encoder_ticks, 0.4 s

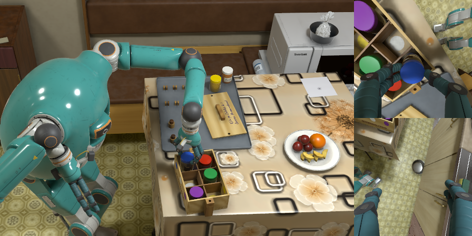R joints -18 89 92 137 113 -106 94, 286 -377 1082, 39 -1 -92, 62 -73 28, 126, tips 0 -75 146, 12 74 147, -12 74 147. L joints 102 47 -70 103 -91 91 -117, 472 63 859, -2 1 -100, -97 25 2, 42, tips 0 30 145, 12 -29 146, -12 -29 146. Torso joints 405. Base. Camera 770 -1122 2241, -20 69 -70, 95 31 3
1839,3059,3097,3609,3337,841,3120,126,0,-75,146,12,74,147,-12,74,147,3213,2587,1248,3215,1011,3084,716,42,0,30,145,12,-29,146,-12,-29,146,405,0,0,2048

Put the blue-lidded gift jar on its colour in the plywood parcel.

1839,3058,3096,3611,3336,842,3120,126,0,-75,146,12,74,147,-12,74,147,3186,2578,1230,3210,980,3058,713,27,0,3,135,12,-9,140,-12,-8,140,406,0,0,2048
